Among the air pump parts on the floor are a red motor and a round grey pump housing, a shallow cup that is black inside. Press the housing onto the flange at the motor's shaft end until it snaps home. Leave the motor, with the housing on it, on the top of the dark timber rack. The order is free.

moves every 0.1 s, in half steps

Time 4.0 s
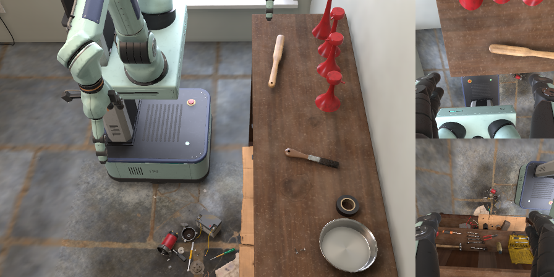C554 R415744435500600500506500600152t500408677i515590678m485590678e419677523 L539750578500600500494500400152t500592677i515409678m485409678e474688639

hold
R501506501t500504500i500497500m500497500 L497500497t500496500i500504500m500504500
R500518503500498500500t500507500i500493500m500493500 L490502492t500493500i500508500m500508500
R501540504501494499500t500509500i500490500m500490500 L478506482497502500500t500490500i500510500m500510500
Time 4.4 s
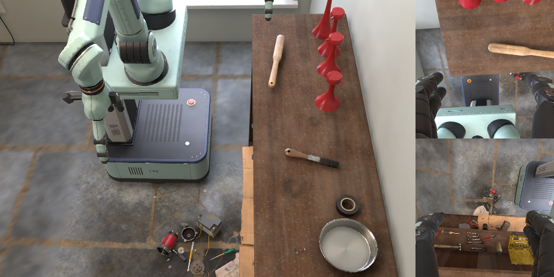C554 R415746435500600500505500600148t500414677i515584679m485584679e419677524 L537750577500600500494500400148t500586677i515416678m485416678e474688639

R501562507501490499500t500510500i500490500m500490500 L467508470494504500500t500490500i500510500m500510500
R501586510500486497500t500509500i500490500m500490500 L455508457492506500500t500491500i500510500m500510500
R502602511500484497500t500507499i500490499m500490499 L445512448489506499500t500493500i500510500m500510500
R501610513500484497500t500506499i500490499m500490499 L436514442487506498500t500494500i500510500m500510500
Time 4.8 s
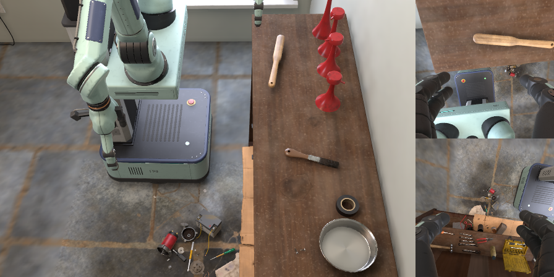C554 R416765437502600502495499600123t500425677i515571678m485571678e419677523 L527753568500600493490493401123t500575677i515429678m485429678e470686639

R502612514500484497500t500506500i500490500m500490500 L432514437486506499500t500494500i500510500m500510500
R502612514500484497500t500507500i500490500m500490500 L432514437487506501500t500493500i500511500m500511500
R504612513500484497500t500508500i500489500m500489500 L434516439487506501500t500493500i500511500m500511500
R502610511500484497500t500508500i500489500m500489500 L434520439487508501500t500492500i500511500m500511500
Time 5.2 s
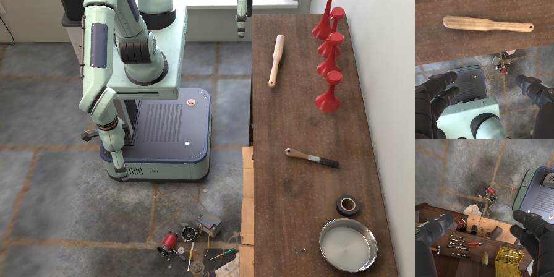C554 R416789440504600503483498599101t500434677i515558678m485558678e418679518 L513756554500599485486485402102t500566677i515442678m485442678e466684639

R502610511502482496500t500509500i500489500m500489500 L435522443486508499500t500492500i500511500m500511500
R502612514500482497500t500509500i500495500m500495500 L439528447486508499500t500492500i500505500m500505500
R502612514500484497500t500509500i500495500m500495500 L443532452487506501500t500491500i500505500m500505500
R502612514500484497500t500509500i500496500m500496500 L447538456487506501500t500491500i500504500m500504500
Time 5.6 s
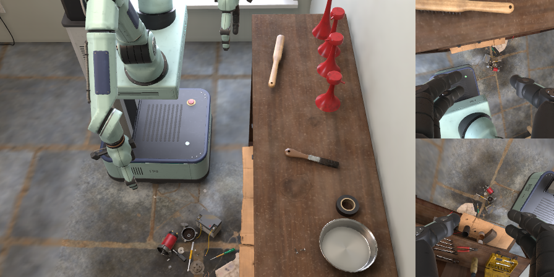C554 R417812442506600505471497596082t500445677i515550678m485550678e417683507 L501762543499597476480477405083t500556677i515450678m485450678e462683638

R502612511500484497500t500508500i500496500 L450544459487506498500t500491500
R504612513500482497500t500503500i500495500m500495500 L454550464487508498500t500498499i500505499m500505499
R502610514500482497500t500512499i500488499m500488499e491546427 L458556468487508501500t500488498i500512498m500512498
R501612513500484497500t500502500i500500501m500499500e487552426 L462562473487506501500t500498500i500499500m500499500
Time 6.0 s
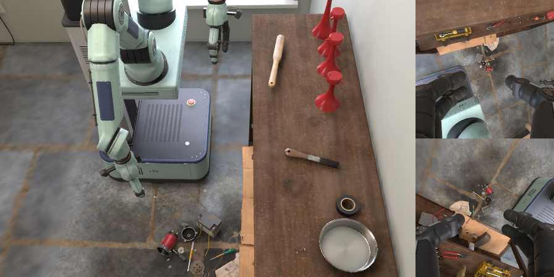C554 R417836445507600507459497591063t500455676i515541678m485541678e417692492 L491773535498595468476469408064t500546676i515459677m485459677e461683637

R501612513500484497500i500503500m500503500e484560426 L464568478487506501500i500496501m500496501
R504612513500484497500 L466574480486508499500
R504610513500484497500 L471580486486508499500t500501500i500498500m500498500
R504610513500484497500i500501500 L475584490486506499500
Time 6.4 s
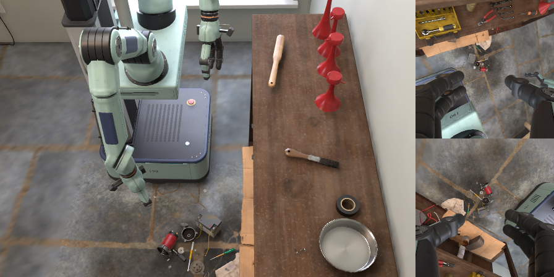C554 R418860448508599509449496586071t500452677i515546678m485546678e414706476 L485789531497592460471461413072t500548677i515454678m485454678e463684635

R502612511500484497500 L478588493487506501500
R502612511500484497500 L479590495487506501500
R502612514500482497500 L479592495489508499500
R504610513500482497500 L479592495487508498500
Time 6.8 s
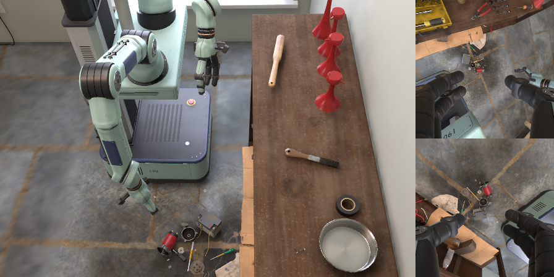C554 R419883451509599512438496579071t500452677i515546678m485546678e411725462 L480808529495588453466454418072t500548677i515453678m485453678e469689630

R504612513500484497500 L480594496486506499500
R502612511500484497500 L480594496487506501500
R501612513500484497500 L480594496487506501500
R501612513500484497500 L479588495489508499500
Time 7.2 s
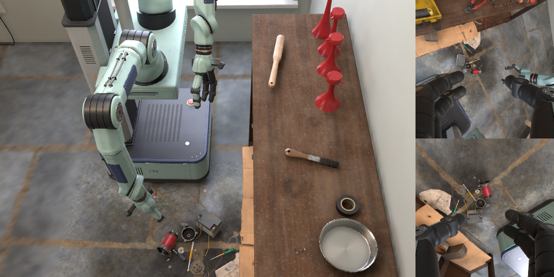C554 R419907453510599514429497571071t500452677i515546678m485546678e408747453 L475827528493583445463447424072t500548677i515453678m485453678e480698622

R502612514499484499500 L480582496489506499500
R504610513499484499500 L485568498489506499500e538552468
R504610513500482497500 L487556498492504500500e530544473
R502612511500482497500 L490540498494502500500e522534480
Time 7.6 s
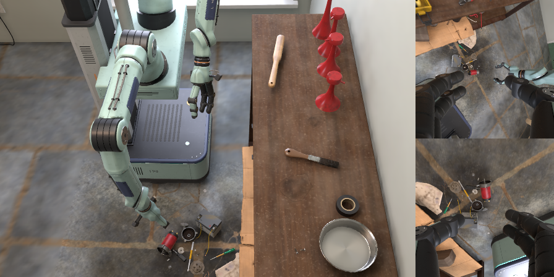C554 R420931456510598516421498561071t500452677i515546678m485546678e408771450 L472840527491580441460442429072t500548677i515453678m485453678e488709615

R502612511500484497500 L494526500e516524488
R504610513500484497500 L497512500497502500500e509512495
R502606514500484497500e492608518
R502594511500486497500e492596521
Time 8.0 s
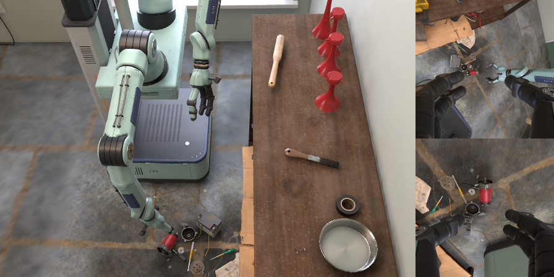C554 R420954459510598519414499551071t500452677i515546678m485546678e407794452 L472843527490579439459441430072t500548677i515453678m485453678e490712614

R501578507499488499500
R501556504499492499500
R501536504
R500518503497498500500
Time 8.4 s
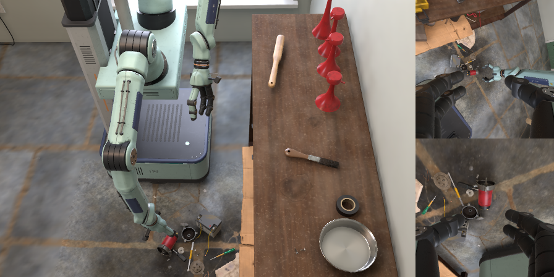C554 R421964459510598519412500547071t500452677i515546678m485546678e407808455 L472843527490579439459441430072t500548677i515453678m485453678e490712614

hold
hold
R499500499500500500500
hold
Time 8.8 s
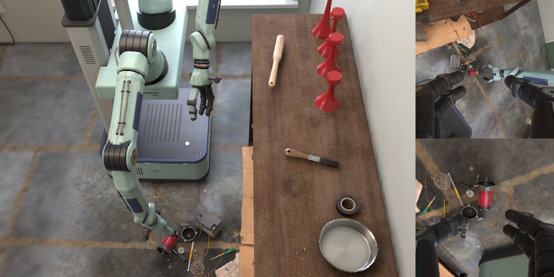C554 R420965459510598518411500547071t500452677i515546678m485546678e407808455 L472843527490579439459441430072t500548677i515453678m485453678e490712614

L500502500
R500508500e500508500 L500510500e500508500
R500522500e500524500 L500522500e500522500
R500538500e500538500 L500538500e500538500
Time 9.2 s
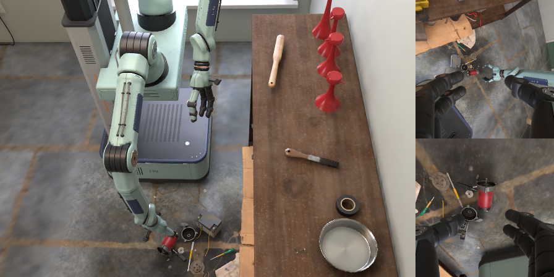C554 R420968460510598518411500547071t500452677i515546678m485546678e407811456 L472846526490579439459441430072t500548677i515453678m485453678e491715613

R500550500e500550503 L500550500e503548497
R500554500e500554503 L501554501e503550494
R500550500e500550503 L501548501e503548497
R500542500e500544500 L500544500e500544500
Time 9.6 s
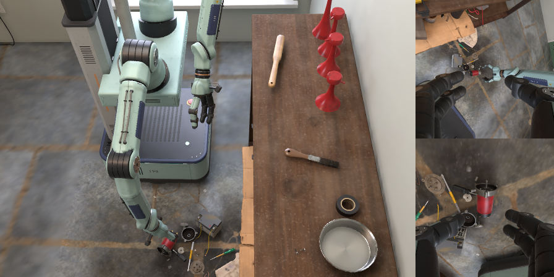C554 R420979459510598518411500546071t500452677i515546678m485546678e407822456 L472857527490579439459441430072t500548677i515453678m485453678e491725613

R500542503e500542500 L500542500e500544500
R500540500e500540500 L500540500e499540501
R500542500e500542500 L499540501e500540500
R500540500e500540500 L499540501e499540501
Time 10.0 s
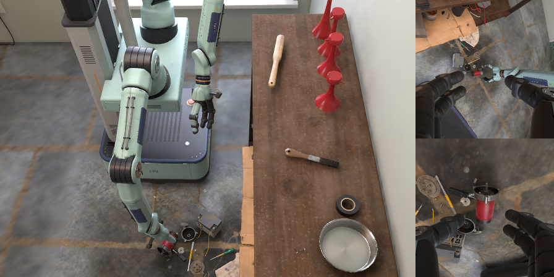C554 R420987459510598518411500547071t500452677i515546678m485546678e407830456 L472865527490579439459441430072t500548677i515453678m485453678e491733613

R500536503e500536497 L500538500e497538503
R500526500e500526494 L500528500e495532507
R500514500 L500514500e497516506
L500502500e499504501
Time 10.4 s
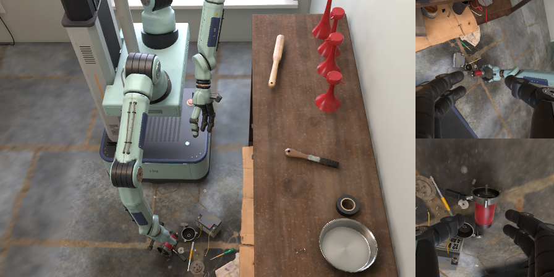C554 R420992460510598518412500547071t500452677i515546678m485546678e407836455 L472870527490579439459441430072t500548677i515453678m485453678e490740614

Le500498500
hold
R500500500
hold
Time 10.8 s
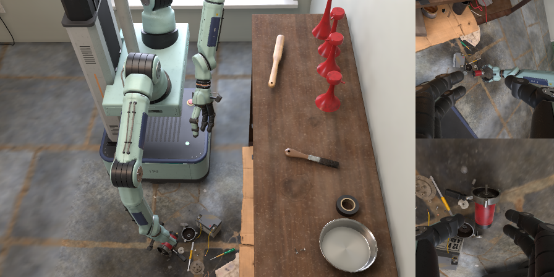C554 R420992460510598518412500547071t500452677i515546678m485546678e407836455 L472870527490579439459441430072t500548677i515453678m485453678e490740614

R500504500
R501512501
R501526504499500499500
R503542506
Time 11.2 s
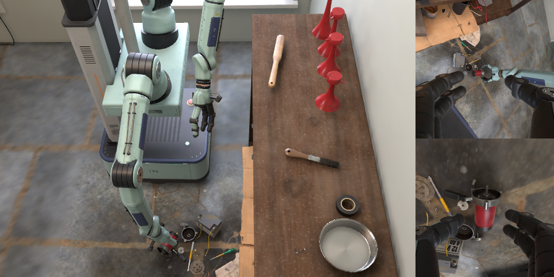C554 R421995460510598518412500547071t500452677i515546678m485546678e407839456 L472870527490579439459441430072t500548677i515453678m485453678e490740614

R502556509499500499500
R504558507
R503554506
R504546504
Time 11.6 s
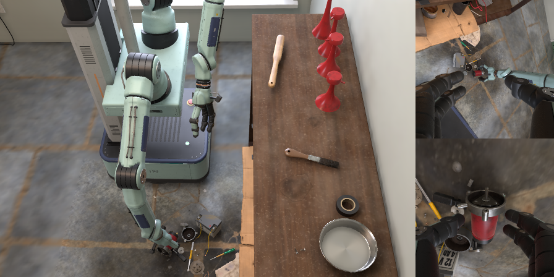C554 R421999462511598518411501547071t500452677i515546678m485546678e408851462 L472870527490579439459441430072t500548677i515453678m485453678e490740614

R504536504497502500500t500503500i500497500m500497500
R503524503t500507500i500493500m500494500
R500514500t500510500i500490500m500490500
R500506500t500511500i500489500m500489500
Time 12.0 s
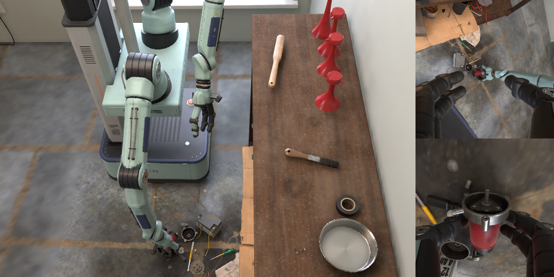C554 R422999462511598517412502547056t500460677i515539678m485539678e408857466 L472870527490579439459441430072t500548677i515453678m485453678e490740614

Rt500511500i500489500m500488500
Rt500507498i500495499m500495499
Rt500518494i500488496m500487496
Rt500530489i500479493m500478493
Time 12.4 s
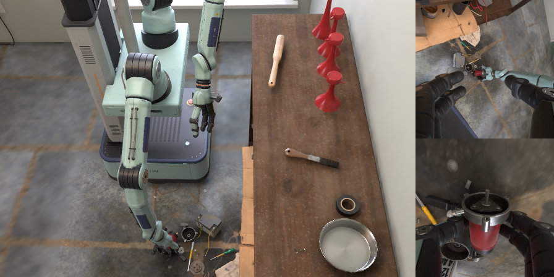C554 R422999462511598517412502547048t500464676i515534678m485536678e408857466 L472870526490579439459441430072t500548677i515453678m485453678e490740614

Rt500531489i500477493m500476493
Rt500532489i500475493m500474493
hold
hold
R500496500
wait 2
R499488499
R499474499
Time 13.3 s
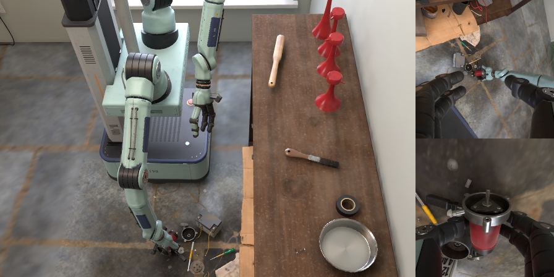C554 R422999462511598517412502547047t500465676i515534678m485536678e408856465 L472870526490579439459441430072t500548677i515453678m485453678e490740614

R499454499
R500436500
R503420500501498499500
R504410504504496496500
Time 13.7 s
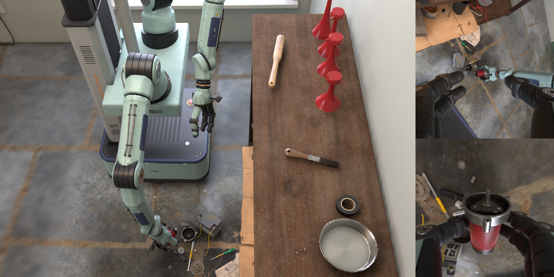C554 R422998462511598517411502546047t500465676i515534678m485536678e407844459 L472870526490579439459441430072t500548677i515453678m485453678e490740614

R511406512506492492500
R519408518509488486500
R530410527511484479500
R534412531514480477500e435444500
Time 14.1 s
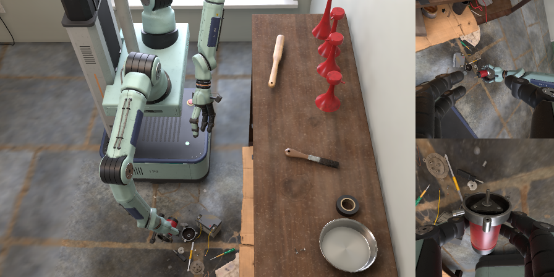C554 R427979467520595524408510538047t500466676i515534678m485536678e401827454 L472870526490579439459441430072t500548677i515453678m485453678e490740614

R538412536516478472500e435452505
R541414536516476472500e446456506
R542414537517476471500
R542414537517476471500
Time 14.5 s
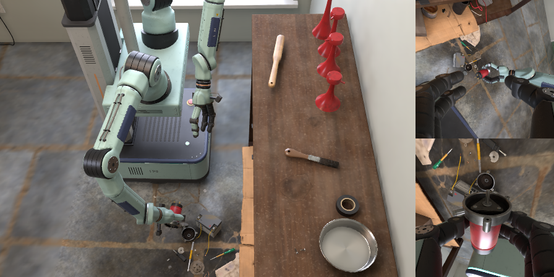C554 R435961475532587538406524524047t500466676i515535678m485536678e390817455 L472870527490579439459441430072t500548677i515453678m485453678e490740614

R539414537517478471500
R541414539516478470500
R542414537516478470500
R542414537517476471500t500530489m500473492
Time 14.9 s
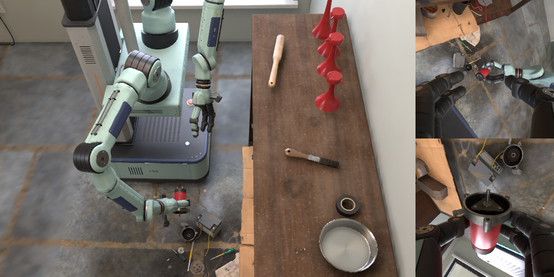C554 R444943483541575553410541512047t500466676i515535678m485536678e383810456 L472870526490579439459441430072t500548677i515453678m485453678e490740614

R544414536517476471500e486486505
R544414536516476472500e490490504
R543416539516478472500
R543416539516478472500
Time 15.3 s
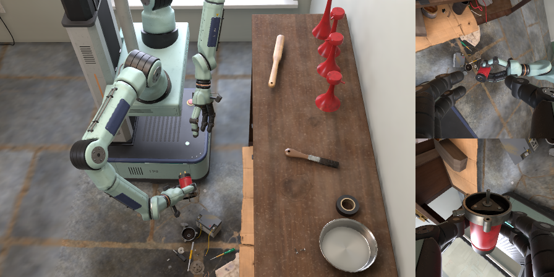C554 R453926491544560567418557502047t500466676i515535678m485536678e382806457 L472870527490579439459441430072t500548677i515453678m485453678e491740613

R542416537517476471500
R544414536517476471500
R544414536516478472500e510502496
R545414538516478472500
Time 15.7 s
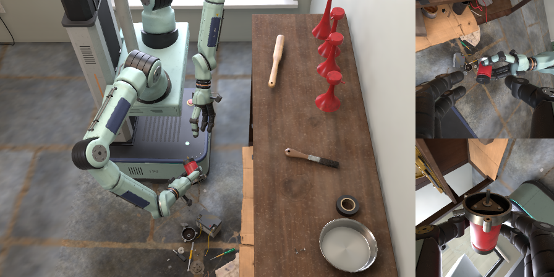C554 R462908500542543580431572497047t500466676i515535678m485536678e384804456 L472870527490579439459441430072t500548677i515453678m485453678e491740613

R543418539516478472500
R541422536514478474500
R535432530512480478500
R527446524511484482500e519508494
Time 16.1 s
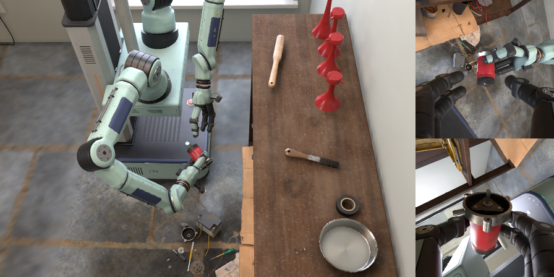C554 R470892507535530589445583494047t500466676i515535678m485536678e389803454 L472870527490579439459441430072t500548677i515453678m485453678e490740613

R520462517508490488500e509512498
R512476511506496492500
R507488505504498496500
R501498501
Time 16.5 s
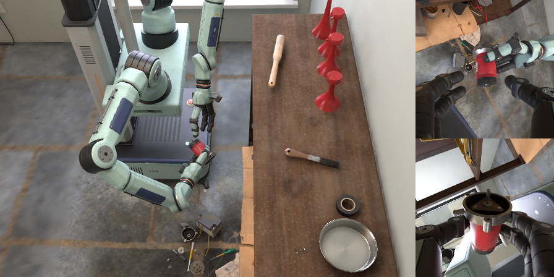C554 R472888509533524591450586495047t500466676i515535678m485536678e390805453 L472870526490579439459441430072t500548677i515453678m485453678e490740614

hold
hold
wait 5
L499506496501500501500
L498514489
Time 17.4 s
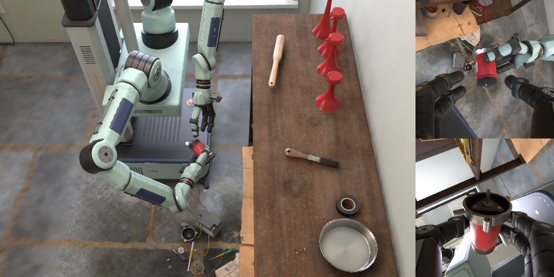C554 R472888509533524591450586495047t500466676i515535678m485536678e390806453 L472871526490579440459441430072t500548677i515453678m485453678e490740613

L495528477501500504500
L493538469501500504500
L493544466501500504500
L493542466
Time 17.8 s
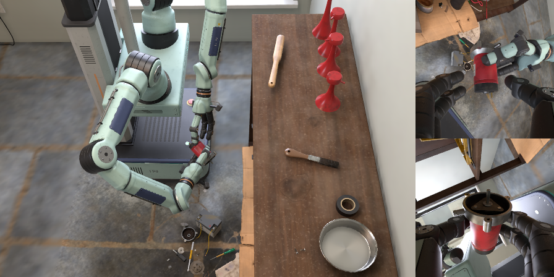C554 R472888509533524591450586495047t500466676i515535678m485536678e390806453 L470878520488580441461441429072t500548677i515453678m485453678e492748607

L493538469
L493532474t500498500i500502500m500502500
L495522483t500495500i500505500m500505500
L499514490t500491500i500509500m500509500
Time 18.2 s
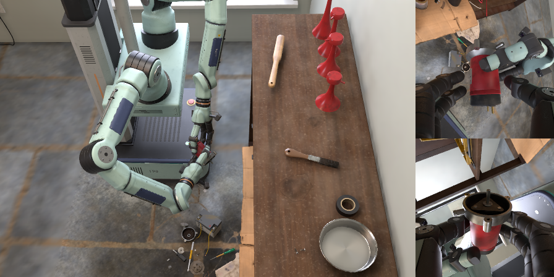C554 R472888509533524591450586495047t500466676i515535678m485536678e390806453 L469885515487579441461441429068t500546677i515455678m485455678e492754601

Lt500490500i500511500m500511500
Lt500489500i500511500m500511500
Lt500497500i500502500m500502500
Lt500488497i500508498m500507498
R500498500 Lt500476492i500517495m500516495
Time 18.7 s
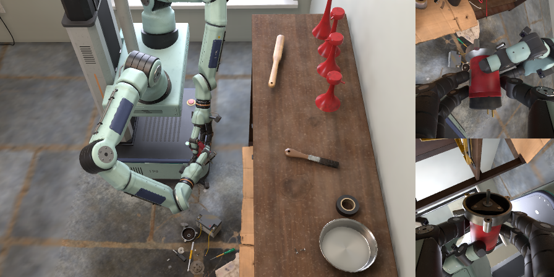C554 R472888509533524591450586495047t500466676i515535678m485536678e390806453 L469886514488579440461441429049t500536677i515465678m485466678e492755600

Lt500469488i500523493m500522493
Li500523493
R500500500t500515496i500486497m500485497 Lt500468488i500526492m500524493
Rt500501500i500499500m500499500
R499500499t500499500i500501500m500501500
hold
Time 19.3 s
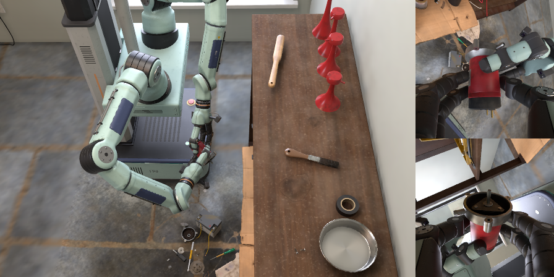C554 R472889509533524591450586495051t500464676i515537678m485539678e390806453 L469886514488579441461441429047t500535676i515465678m485466677e492755600

Rt500500499i500500499m500500499
Rt500499500
Rt500495500i500503500m500504500
Rt500493500i500504500m500505500
Ri500504500
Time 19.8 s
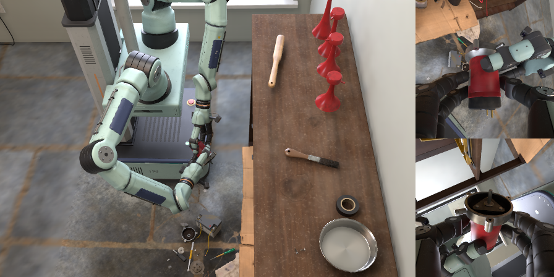C554 R472889509533524591450586495059t500460676i515540678m485542678e390806453 L469886514488580441461441429047t500535676i515465678m485466677e492756600

Ri500502500m500501500
R499498496t500497501i500503500m500502500
R495494486t500494501i500506500m500505500
R486490467t500492500i500508500m500508500
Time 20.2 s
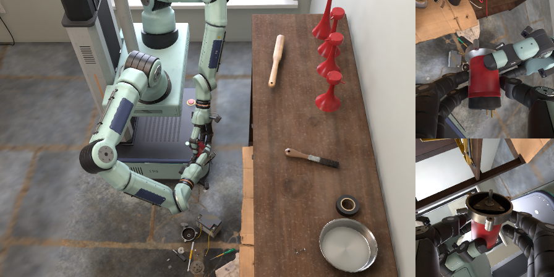C554 R472888507533524591450586495067t500454677i515544678m485545678e390805453 L469886514487580441461441429047t500535676i515465678m485466677e492756600

R479486447m500506500
R470480438497496497500
R465474443496492493500e490474504
R455468457492484488500e490474504 L500496500499502499500
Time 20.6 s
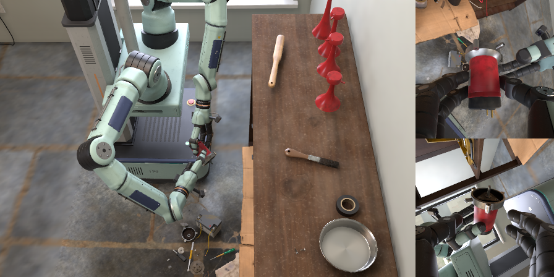C554 R466884496531525591452587492079t500448676i515550678m485550678e389800454 L469886514487579441461441429047t500535676i515465678m485466677e492756600

R449464473490478482500 L500494500
R451472482488472478500 L501488499496504496500
R457492488487470477500 L501486501496506493500
R469516487487468477500 L501478501495508488500
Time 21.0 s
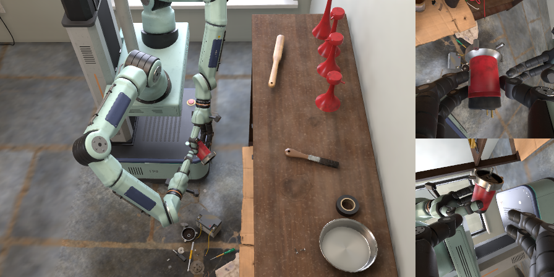C554 R456879491519530593467592477079t500448676i515550678m485550678e388794454 L469885514488579440458441431047t500535676i515465678m485466677e492754601

R481542488486468475500 L503470500492512485500
R492560488484470477500e532544487 L503464500490514482500
R498570489486470478500 L503462500488516481500
R499572490484470477500 L503460500488516478500
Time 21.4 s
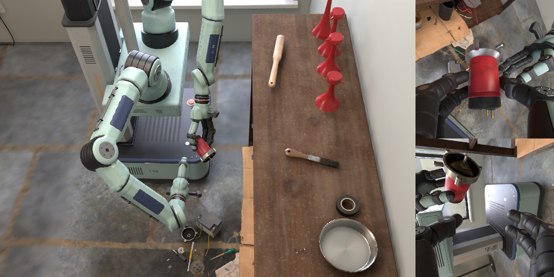C554 R452891488505537593490592463079t500448676i515550678m485550678e393801452 L470878514491576436444443440047t500535676i515465678m485466677e489749602

R499574490484470477500 L503462500488516478500
R498574489484470477500e533538495 L503460497488518478500e476472506
R498574489484470477500e529538496 L503462500487518480500e477474507
R498574489484470477500e527534497 L504462499487516480500e481476509
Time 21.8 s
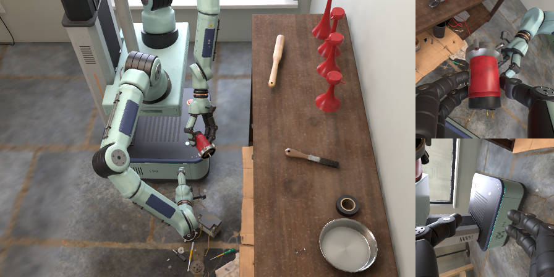C554 R452907486493547588515588455079t500448676i515550678m485550678e401810451 L471871513494572430429448452047t500535676i515465678m485466677e484743603

R498572489483470478500e526530498 L503462500488516478500
R498572489483472478500 L506460500488516478500
R498572489483472475500 L503462500488518478500
R496572490483470475500 L504462499487518480500
